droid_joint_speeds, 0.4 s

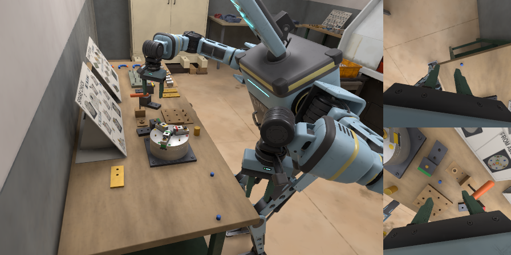R joints 130 47 -95 94 97 -93 -9, 545 -274 155, 1 -2 -100, 83 -55 1, 70. L joints 133 85 -87 120 -80 104 -83, 383 428 182, 0 0 -100, 87 -49 0, 36. Torso joints 384. Base. Camera 714 813 661, -28 -80 -53, -96 28 8

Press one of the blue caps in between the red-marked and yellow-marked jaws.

[-0.30, 0.03, -0.11, 0.26, -0.24, 0.33, 0.71, 0.67, -0.01, 0.00, 0.00, 0.00, 0.00, -0.01, 0.00, 0.67, 0.002, 0.000, 0.000, 0.000]
